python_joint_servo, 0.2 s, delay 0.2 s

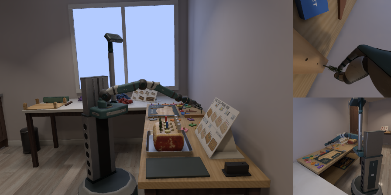R joints -53 70 49 -7 -72, 609 672 79, 86 18 -47, -21 98 0, 2, tips 15 34 124, 16 59 126, 6 44 70. Torso joints 605. Base. Camera 1600 -1006 559, -70 69 -19, 71 71 -3
arm.servo_j([-0.917, 1.220, 0.855, -0.119, -1.262])
arm.gripper.move(0.002)
arm.move_thumb(0.015, 0.034, 0.124)
arm.move_index(0.016, 0.059, 0.126)
arm.move_middle(0.006, 0.044, 0.070)
torso.move(0.605)
base.move(0.000, 0.000, 0.000)

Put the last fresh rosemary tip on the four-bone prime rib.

arm.servo_j([-0.916, 1.197, 0.868, -0.107, -1.263])
arm.gripper.move(0.000)
arm.move_thumb(0.015, 0.040, 0.122)
arm.move_index(0.017, 0.053, 0.124)
arm.move_middle(0.006, 0.044, 0.066)
